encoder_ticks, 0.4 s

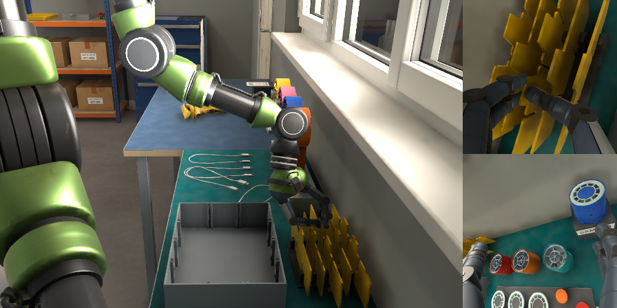R joints 58 10 60 73 -109 19, 469 -440 199, 77 31 -55, 6 -90 -43, 126, tips 0 -75 146, 12 74 147, -12 74 147. L joints -6 9 60 25 -77 -3, 543 85 79, 52 -34 -78, -85 -21 -48, 0, tips 0 -8 136, 12 -20 145, -12 -21 145. Torso joints 813. Base. Camera 335 -695 592, 2 92 -40, 100 -2 1
2710,2166,2730,2880,803,2263,126,0,-75,146,12,74,147,-12,74,147,1980,2155,2733,2333,1168,2013,0,0,-8,136,12,-20,145,-12,-21,145,813,0,0,2048

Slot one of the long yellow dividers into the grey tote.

2710,2166,2731,2880,802,2263,126,0,-75,146,12,74,147,-12,74,147,1980,2121,2859,2327,1086,2053,0,0,-20,129,12,-6,139,-12,-6,139,813,0,0,2048
